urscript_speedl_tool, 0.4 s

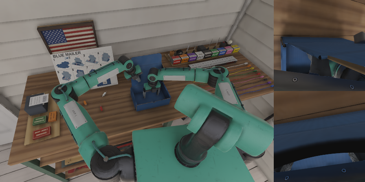R 123 879 686, 1 100 -3, 96 0 28, 95. L 27 748 717, 41 89 19, 87 -44 20, 0. Base. Camera 893, 1 77 64, 100 -2 0

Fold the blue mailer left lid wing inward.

speedl(in_tool([0.000, 0.000, 0.000, 0.00, 0.00, 0.00]), a=5) # right
rq_move(33) # right
speedl(in_tool([-0.062, -0.027, -0.028, 0.00, 0.27, 0.14]), a=5) # left
rq_move(255) # left
set_base([0.000, 0.000, 0.000])
